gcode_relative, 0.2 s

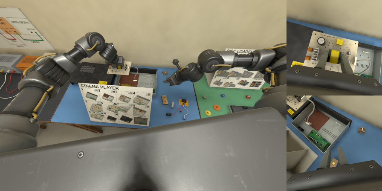R 489 -234 174, 47 33 -82, 57 -82 0, 22. L 681 76 175, 45 -12 -89, -26 -96 0, 37. Base. Camera 115 -11 701, 47 -8 -88, -17 -99 0

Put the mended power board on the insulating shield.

T2 G91 G1 X-5.5 Y-25.5 Z-18.3 A0.0 B0.0 C0.0 S0.0
